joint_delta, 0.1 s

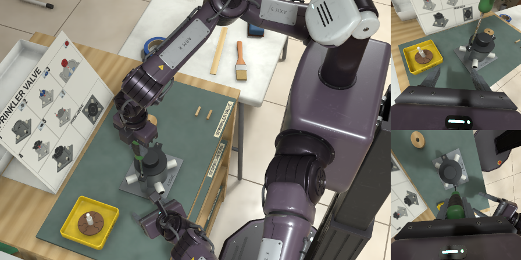R joints 109 -14 -114 65 -71 28 96, 492 118 258, 0 0 -100, -96 28 0, 29. L joints -27 76 -17 125 -7 -15 -124, 424 218 130, 63 -43 -65, -57 -82 0, 76. Torso joints 818. Base. Camera 91 801 1434, 19 -55 -81, -94 -35 1

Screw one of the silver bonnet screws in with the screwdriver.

R528493461517545537275471 L499500500500501500499500 B500500500
